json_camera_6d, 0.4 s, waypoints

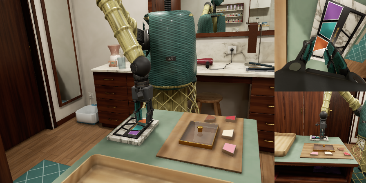R 30 116 1010, 7 96 29, -90 -6 42, 38. Base. Camera 464, -7 -95 -29
{"arm": {"position": [0.030, 0.116, 1.010], "rotation": [-0.420, 0.290, -0.860, -0.905, -0.064, 0.421], "gripper": 0.038}, "base": [0.000, 0.000, 0.000]}

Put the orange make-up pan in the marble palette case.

{"arm": {"position": [0.026, 0.115, 1.012], "rotation": [-0.420, 0.289, -0.860, -0.905, -0.065, 0.421], "gripper": 0.023}, "base": [0.000, 0.000, 0.000]}
